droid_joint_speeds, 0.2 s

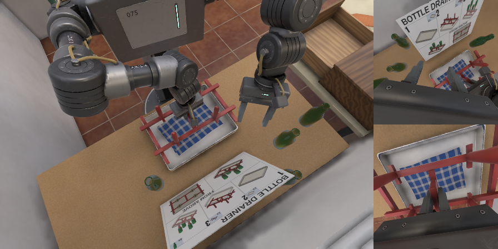R joints 111 -5 -109 110 -64 13 11, 399 20 952, 0 0 -100, 24 -97 0, 14. L joints 131 33 -113 114 -61 12 -36, 547 178 1134, 36 -21 -91, -50 -87 0, 60. Torso joints 719. Base. Camera 700 -38 1678, -34 5 -94, 30 95 -5

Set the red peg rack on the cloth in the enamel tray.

[-0.22, -0.06, -0.15, -0.07, 0.05, -0.22, -0.05, 1.00, 0.00, 0.00, 0.00, -0.01, 0.00, 0.00, -0.01, 0.46, 0.000, 0.000, 0.000, 0.00]
